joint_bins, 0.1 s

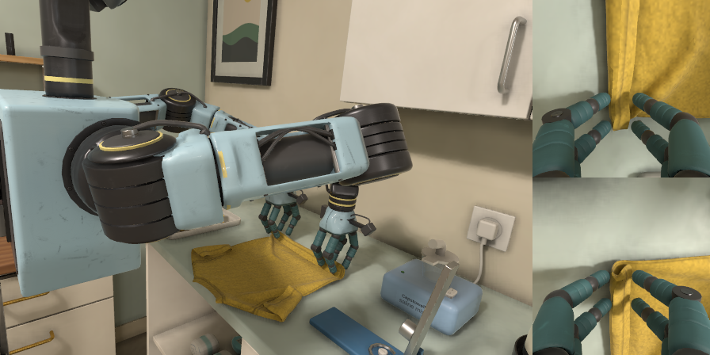R joints 103 23 -119 75 -71 70 48, 552 -126 913, 0 1 -100, -100 3 0, 24, tips 19 -20 131, 19 20 131, -19 20 131, -19 -20 131. L joints 100 14 -117 66 109 -72 45, 562 80 913, 0 0 -100, -100 3 0, 24, tips 19 20 131, 19 -20 131, -19 -20 131, -19 20 131. Torso joints 694. Base. Camera -47 -575 1288, 62 74 -25, 78 -63 8

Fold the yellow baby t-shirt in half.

128 128 128 128 128 128 128 63 128 127 128 128 129 128 128 129 128 128 127 128 128 128 128 128 128 128 128 62 128 129 128 128 127 128 128 127 128 128 129 128 128 128 128 128
